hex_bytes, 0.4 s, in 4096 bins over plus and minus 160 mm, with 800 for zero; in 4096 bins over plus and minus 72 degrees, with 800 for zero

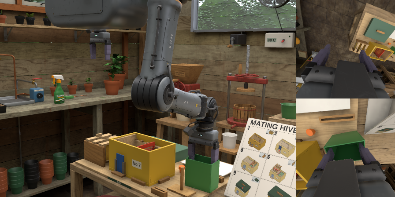R 206 429 1150, 0 100 0, 79 0 -61, 81. L -241 74 1670, 0 100 0, 78 0 -62, 94. Base. Camera 1338, 0 17 99, 100 -1 0

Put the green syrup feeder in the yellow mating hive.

7FB7F778E7F580584515E800800800800800800000800800800
